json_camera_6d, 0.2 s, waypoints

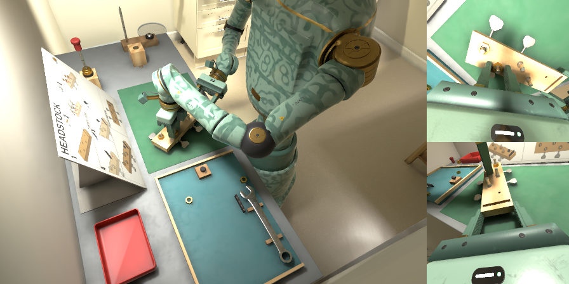R -55 -135 1017, -52 82 -23, -84 -45 29, 63. L -130 -38 906, -4 62 79, 35 -73 59, 28. Base. Camera 751, 5 -61 -79
{"right": {"position": [-0.055, -0.135, 1.017], "rotation": [-0.138, -0.348, -0.927, -0.843, -0.450, 0.295], "gripper": 0.063}, "left": {"position": [-0.130, -0.038, 0.906], "rotation": [-0.936, -0.298, 0.185, 0.349, -0.730, 0.588], "gripper": 0.028}, "base": [0.000, 0.000, 0.000]}

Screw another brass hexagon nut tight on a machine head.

{"right": {"position": [-0.055, -0.134, 1.016], "rotation": [-0.135, -0.347, -0.928, -0.849, -0.442, 0.288], "gripper": 0.053}, "left": {"position": [-0.129, -0.038, 0.905], "rotation": [-0.988, -0.146, 0.060, 0.151, -0.774, 0.615], "gripper": 0.000}, "base": [0.000, 0.000, 0.000]}
